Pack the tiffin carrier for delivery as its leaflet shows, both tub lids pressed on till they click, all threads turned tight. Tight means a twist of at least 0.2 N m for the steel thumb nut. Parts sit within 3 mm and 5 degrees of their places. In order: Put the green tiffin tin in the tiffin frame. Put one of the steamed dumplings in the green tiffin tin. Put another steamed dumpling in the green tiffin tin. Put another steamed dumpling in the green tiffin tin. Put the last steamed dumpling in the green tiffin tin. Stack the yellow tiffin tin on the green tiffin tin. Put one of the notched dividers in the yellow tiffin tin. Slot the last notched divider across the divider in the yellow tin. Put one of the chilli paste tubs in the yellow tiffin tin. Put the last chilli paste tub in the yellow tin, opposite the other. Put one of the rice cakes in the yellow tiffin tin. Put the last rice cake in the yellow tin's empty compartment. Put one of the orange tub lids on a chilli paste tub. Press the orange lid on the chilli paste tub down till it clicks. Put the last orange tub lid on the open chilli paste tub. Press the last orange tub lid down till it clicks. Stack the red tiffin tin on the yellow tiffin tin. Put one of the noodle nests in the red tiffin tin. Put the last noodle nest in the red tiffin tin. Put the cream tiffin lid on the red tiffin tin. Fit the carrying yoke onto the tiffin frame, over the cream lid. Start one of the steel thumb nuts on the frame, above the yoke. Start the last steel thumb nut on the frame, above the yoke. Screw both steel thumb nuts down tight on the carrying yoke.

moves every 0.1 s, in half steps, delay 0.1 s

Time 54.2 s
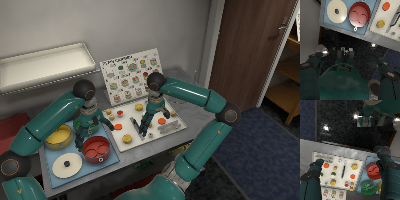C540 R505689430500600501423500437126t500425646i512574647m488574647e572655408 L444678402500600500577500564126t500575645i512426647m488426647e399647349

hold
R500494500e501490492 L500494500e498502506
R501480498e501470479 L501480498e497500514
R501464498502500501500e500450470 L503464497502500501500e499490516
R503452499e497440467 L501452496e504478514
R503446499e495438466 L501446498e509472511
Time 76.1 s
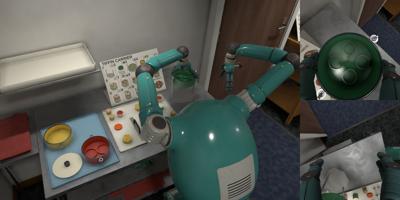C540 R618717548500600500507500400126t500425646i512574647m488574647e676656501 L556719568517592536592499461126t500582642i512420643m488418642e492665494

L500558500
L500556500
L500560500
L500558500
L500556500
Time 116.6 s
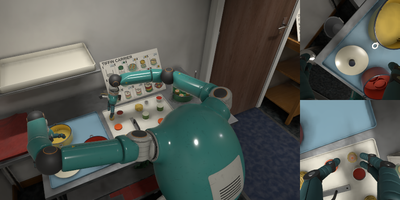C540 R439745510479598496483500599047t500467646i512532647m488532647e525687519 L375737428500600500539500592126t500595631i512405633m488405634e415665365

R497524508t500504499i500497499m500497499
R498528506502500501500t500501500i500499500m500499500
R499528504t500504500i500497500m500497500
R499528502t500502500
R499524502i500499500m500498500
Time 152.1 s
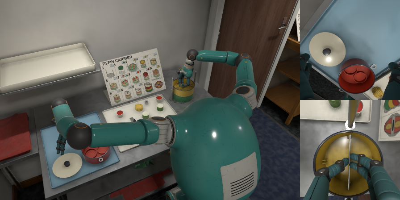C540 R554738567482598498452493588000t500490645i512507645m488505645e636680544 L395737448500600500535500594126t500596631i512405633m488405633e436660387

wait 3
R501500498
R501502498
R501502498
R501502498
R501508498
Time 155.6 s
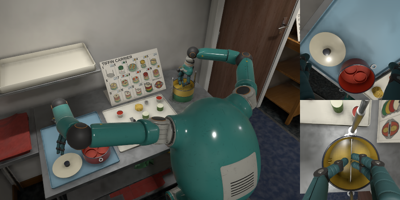C540 R554732564482598498452493588006t500487645i512511646m488511646e636678544 L395737448500600500535500594126t500596631i512405633m488405633e436660387

R473476406
R470484397498504499500m500502500
R466500395t500499500
R462512394497502501500i500501500
R461524398497502501500
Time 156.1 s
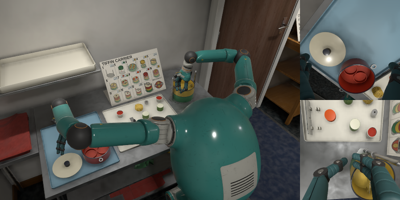C540 R545727538482598499455493589011t500486646i512513647m488514646e630674545 L395737448500600500535500594126t500596631i512405633m488405633e436660387

R460534400t500499500i500501500
R461540404500502500500e422510505
R461542404500504500500t500499500i500501500m500501500e415514502
R462540402
R462538402497502501500t500499500i500501500
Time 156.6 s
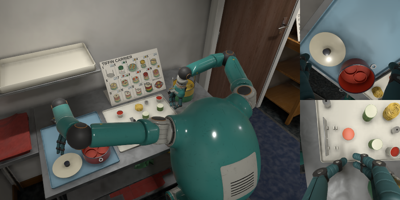C540 R533737511481598499457492590013t500484646i512514647m488514646e610677547 L395737448500600500535500594126t500596631i512405633m488405633e436660387

R464534407
R468532415500502500500
R476526435500502500500
R483518456
R493510478
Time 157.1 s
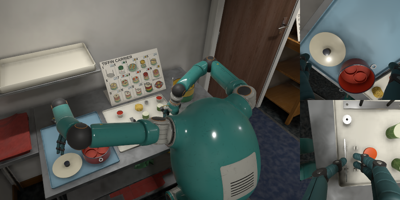C540 R524746487481598499458492591014t500484646i512515647m488515647e585684542 L395737448500600500535500594126t500596631i512405633m488405633e436660387

hold
hold
hold
hold
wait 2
R511516504t500501500i500499500
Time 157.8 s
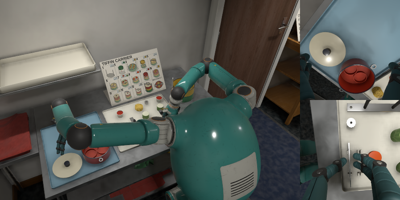C540 R523747485481598499458493591014t500484646i512515647m488515647e583685541 L395737448500600500535500594126t500596631i512405633m488405633e436660387

R522530510
R528534512500502500500m500499500
R528532510t500501500m500499500
R526534509t500504498i500497499m500497499
R526534511t500501500i500499500m500500501
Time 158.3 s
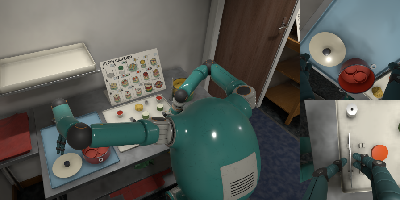C540 R528754487481598499459492591013t500485646i512514647m488515646e588690543 L395737448500600500535500594126t500596631i512405633m488405633e436660387

R526534511498502499500t500504499i500497499m500498499
R528538510499502497500t500505498i500496498m500497499e526516505
R530552510t500507497i500493497m500495499
R528564512i500495498m500497501
R501500503500500500500t500501501
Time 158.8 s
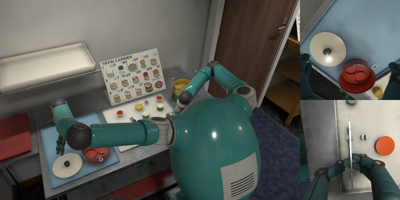C540 R532759489478598499459491591000t500493641i512510645m488510641e594692545 L395737447500600500535500594126t500596631i512405633m488405633e436660387

Rm500498504
R497500501
hold
R497504501t500502500
Rt500504499i500498500
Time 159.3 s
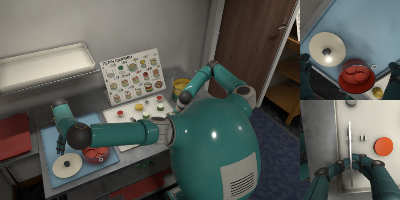C540 R532758489478598500459491591000t500492642i512509645m488508643e594692545 L395737448500600500535500594126t500596631i512405633m488405633e436660387

R502502501m500499501
Rm500498500
R500500500t500505498i500497499m500497500
Rt500502499i500499499m500499500
R500498500t500500499i500500499m500500499
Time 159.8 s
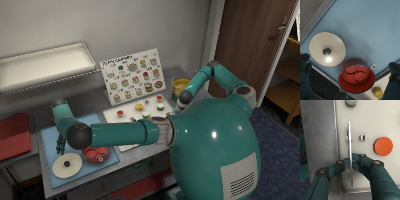C540 R532758489478598500459491591000t500492643i512510645m488509644e594692545 L395736448500600500535500594126t500596631i512405633m488405633e436660387

R500494500t500498500i500502500m500502500
R500490500t500498500i500502500m500502500
R500486500
R500484500t500498500i500502500
R496482499t500496501i500503501m500502501
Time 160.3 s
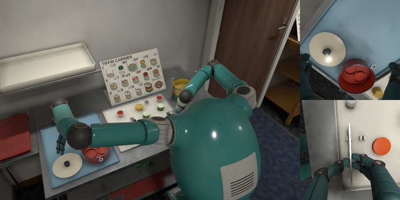C540 R533756489478598499459491591004t500490643i512512645m488511644e594690545 L395736448500600500535500594126t500596631i512405633m488405633e436660387

R492482497t500495502m500503502
R481480493499500497500i500502501m500504502
R467476486499500496500t500497501
R462478483499500496500t500498501
R463484483
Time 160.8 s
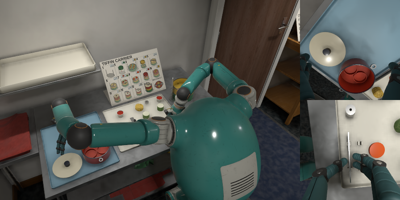C540 R528750487480598499459492591012t500485645i512514646m488514646e589686544 L395736448500600500535500594126t500596631i512405633m488405633e436660387

R476490490501502498500i500501500
hold
hold
hold
hold
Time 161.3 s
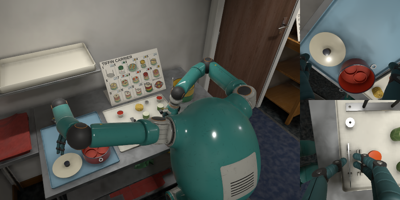C540 R523747485481598499460493591014t500484646i512515646m488515646e583685541 L395737448500600500535500594126t500596631i512405633m488405633e436660387

hold
hold
R500516500
R501530498t500504499i500498500m500498500
R501534498t500503500i500497500
R500530500t500502499i500499500m500499500
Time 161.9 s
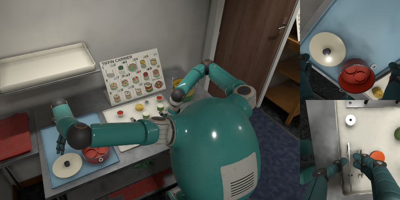C540 R523752485481598499460493591012t500485645i512514646m488514646e583687541 L395737448500600500535500594126t500596631i512405633m488405633e436660387

R500520500t500505498i500496499m500496499
Rt500501500i500499500m500499500
Rt500504499i500497499m500497499
Rt500500502i500498501m500499501
Rt500502501i500497501m500497501
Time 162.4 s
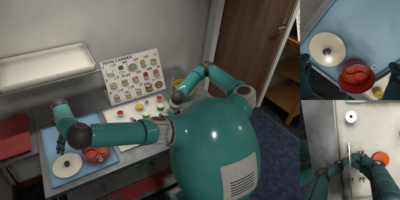C540 R523755485481598499460493591004t500489644i512511646m488511646e583690541 L395737448500600500535500594126t500596631i512405633m488405633e436660387

Rt500503501i500497501m500497501
Rt500505500i500495500m500495500
Rt500502500i500494500m500495500
Rt500503498i500497498m500498498
Rt500507496i500495497m500496497
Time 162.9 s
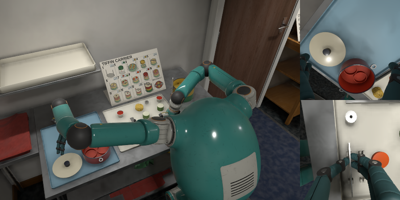C540 R523755485481598499460493591000t500491646i512508648m488508647e583690541 L395737448500600500535500594126t500596631i512405633m488405633e436660387

Rt500511495i500494496m500494497
Rt500509496
R500496500t500509496i500493497
R501480503
R503466510498504499500e508470503
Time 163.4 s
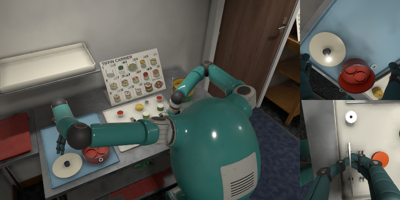C540 R523754485481598499460493591000t500492645i512508646m488508646e583690541 L395737448500600500535500594126t500596631i512405633m488405633e436660387

R509464529499514497500
R518466553499526496500
R526460577500538494500
R534452592500548494500
R538448598502552494500
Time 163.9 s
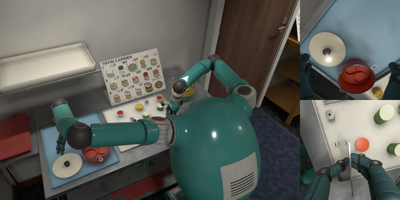C540 R528743499484599503483495598000t500492645i512508646m488508646e593682544 L395737448500600500535500594126t500596631i512405633m488405633e436660387

R540446600502552494500
R542446599502552494500
R545450598503552497500
R545454602505552498500
R542462605505554498500e564470492
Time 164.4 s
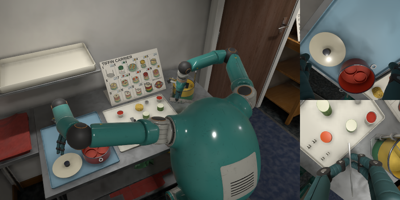C540 R541728526491599510532493594000t500492645i512508646m488508646e615672546 L395737448500600500535500594126t500596631i512405633m488405633e436660387

R536472612504556499500
R531484614504558501500
R525496619503558503500
R519500617505556504500
R512504599505550504500
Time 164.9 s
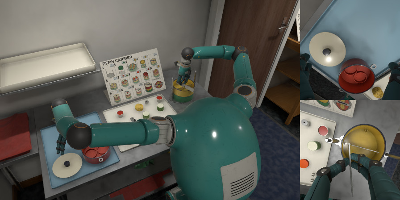C540 R551723558497599516577492564000t500492645i512508646m488508646e627668544 L395737448500600500535500594126t500596631i512405633m488405633e436659387

R508508581503540503500
R503516547503524503500
R502520520504510501500
R500514506
hold
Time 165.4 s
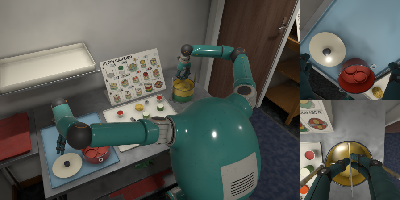C540 R554726573499598519591493541000t500492645i512508646m488508646e627671545 L395737448500600500535500594126t500596631i512405633m488405633e436659387

hold
hold
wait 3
R500500500498502499500
R498500499499504497500
R498500499499504497500
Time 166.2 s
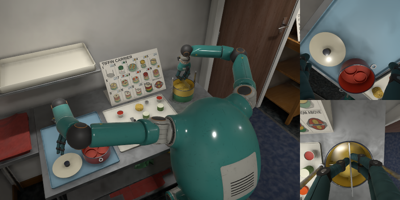C540 R554727573499598518591493540000t500492645i512508646m488508646e627671545 L395737448500600500535500594126t500596631i512405633m488405633e436659387

R500502500
R500512500
R500520500
R500516500
hold
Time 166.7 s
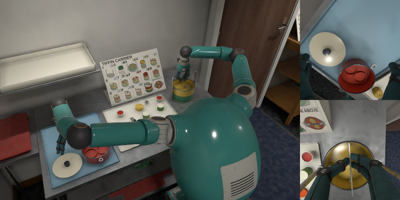C540 R553730573501598518592492539000t500492645i512508646m488508646e626673545 L395737448500600500535500594126t500596631i512405633m488405633e436659387

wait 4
Rm500493497
hold
hold
R500502500
R500504500
R501512498
R501518498
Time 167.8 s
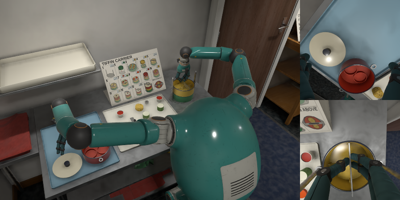C540 R553730573500598518592492539000t500492645i512508646m488508646e626673545 L395737448500600500535500594126t500596631i512405633m488405633e436659387

R500522500e500500500
R499520502e500500500
R500510500e502504501
R500504500
hold
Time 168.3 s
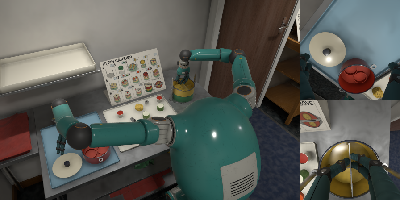C540 R553735573501598518592492539000t500492645i512508646m488508646e626674546 L395737448500600500535500594126t500596631i512405633m488405633e436660387

hold
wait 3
R500502500
R500504500500498500500
R500512500
R500520500
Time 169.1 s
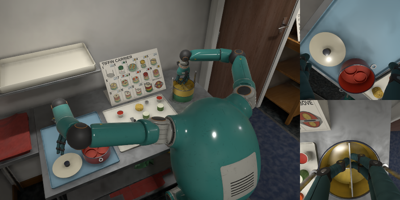C540 R553736573500598518591492540000t500492645i512508646m488508646e626674546 L395737448500600500535500594126t500596631i512405633m488405633e436660387

R500516500
hold
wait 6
R500500500
R500508500
R500514500
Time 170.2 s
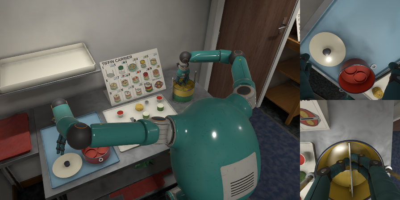C540 R553738573500598518591492540000t500492645i512508646m488508646e626676546 L395737448500600500535500594126t500596631i512405633m488405633e436660387

R500510500
R500504500t500507497i500495499m500495498
Rt500502499i500498499m500498499
Rt500499500i500501500m500501500
Rt500498500i500502500m500502500
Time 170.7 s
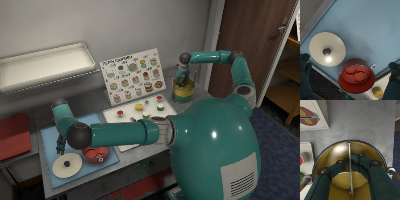C540 R553740573500598518591492540000t500491645i512508647m488508647e626677546 L395737448500600500535500594126t500596631i512405633m488405633e436660387

Rt500497500i500503500m500503500
Rt500497500i500503500m500503500
hold
hold
Rt500499500m500501500
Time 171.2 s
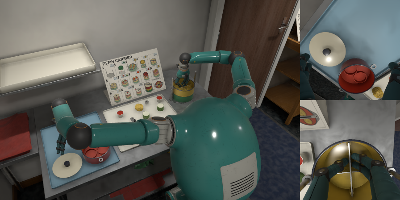C540 R553740573500598518591492540007t500488645i512512647m488512647e626677546 L395737448500600500535500594126t500596631i512405633m488405633e436660387

Rt500499500
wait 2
R500474500
R498450499500502500500t500498500i500502500m500502500
R487450500498504499500
R476462502496508501500t500496500i500504500m500504500
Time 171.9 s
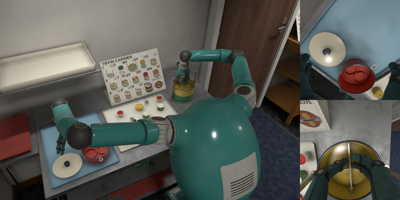C540 R553735573500598518592492540009t500486645i512512647m488513647e626674546 L395737448500600500535500594126t500596631i512405633m488405633e436660387

R461468502495510502500t500496500i500504500m500504500
R453470501495512502500t500496500i500504500m500504500
R447474501494514500500t500496500i500505500m500504500
R443482499494512500500t500496500m500504500
R440492496495512502500t500495500i500505500m500505500
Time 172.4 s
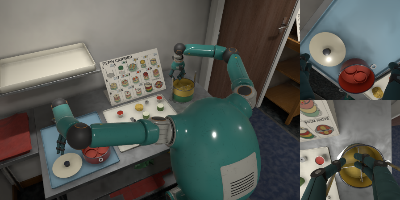C540 R543726573501599513595495530020t500481645i512518647m488518647e614672546 L395736448500600500535500594126t500596631i512405633m488405633e436660387

R436500495495514502500
R437510491496514501500t500495500i500505500m500505500
R439516487496512501500
R446520484495512502500t500495500i500506500m500506500
R455524478495512502500i500504500m500504500
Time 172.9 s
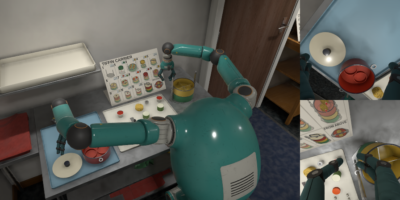C540 R525727571501600507598498519033t500474645i512524647m488524647e596674545 L395737448500600500535500594126t500596631i512405633m488405633e436660387

R465528473497514501500t500494500i500506500m500506500
R472528469497514501500t500497500i500503500m500503500
R484528467497514501500t500494500i500506500m500506500
R491528465496516501500t500497500i500504500m500504500
R494530462496516501500t500494500i500506500m500506500
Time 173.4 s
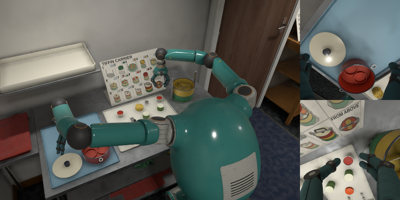C540 R516734564500600504600499506046t500468646i512531647m488531647e588678543 L395737448500600500535500594126t500596631i512405633m488405633e436660387

R497530461496516501500t500497500i500504500m500504500
R493530464496514501500t500495500i500505500m500505500
R491526470496512501500
R496516482498508499500
hold
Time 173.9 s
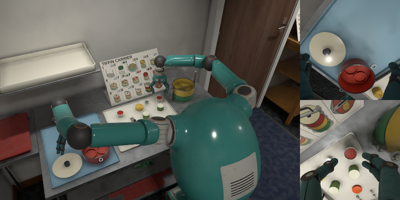C540 R514742554500600500600500491059t500461645i512538647m488538647e588682543 L395737448500600500535500594126t500596631i512405633m488405633e436660387

R500500500
hold
hold
R501512504t500502500i500498500m500498500
R503524510499500502500t500505500i500496500m500496500
R503530510t500501500i500499500m500499500
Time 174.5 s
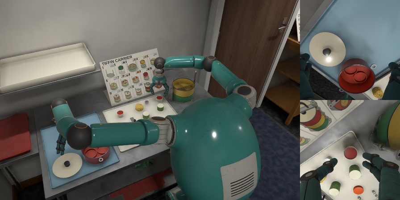C540 R514745554500600500600500490059t500461645i512538647m488538647e587683543 L395737448500600500535500594126t500596631i512405633m488405633e436660387

R502528507t500505499i500496499m500496499
R501528503500498500500t500503500i500496500m500497500
R500524500t500503500i500498500
R500514500i500498500m500498500
R500504500i500499500
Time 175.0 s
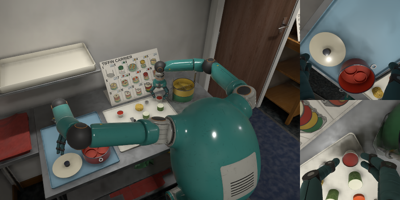C540 R514752555500600500600500491050t500466645i512534647m488534647e588687543 L395737448500600500535500594126t500596631i512405633m488405633e436660387

Rm500499500
Rt500508500i500492500m500492500
Rt500501500i500499500m500499500
Rt500505499i500496499m500496499
Rt500505500i500495500m500495500
Rt500504500i500495500m500496500
